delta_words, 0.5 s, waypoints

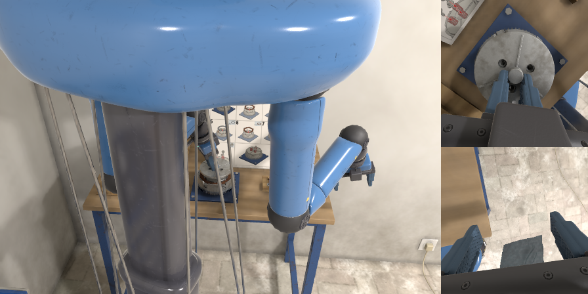R 430 787 975, 24 93 27, 97 -23 -6, 94. L -19 813 1107, 27 95 13, 44 0 -90, 20. Base. Camera 920, 1 56 83, 100 -1 0

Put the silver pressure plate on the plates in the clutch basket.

R right 0 L down 4 tipaway 0 close 19 B500500500
